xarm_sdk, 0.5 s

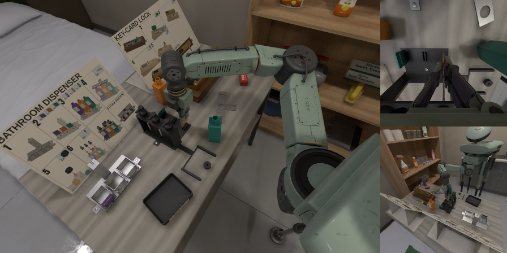R 685 48 866, 0 -1 -100, -94 -33 0, 2. Base. Camera 258 271 1509, 48 -28 -83, -61 -79 -9
arm.set_servo_cartesian([685.1, 48.3, 865.6, -180.0, -0.3, -70.9])
arm.set_gripper_position(13)
base.move(0.0, 0.0, 0.0)

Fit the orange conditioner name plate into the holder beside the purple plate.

arm.set_servo_cartesian([682.5, 64.8, 982.2, -180.3, -1.6, -70.9])
arm.set_gripper_position(0)
base.move(0.0, -0.2, 0.0)
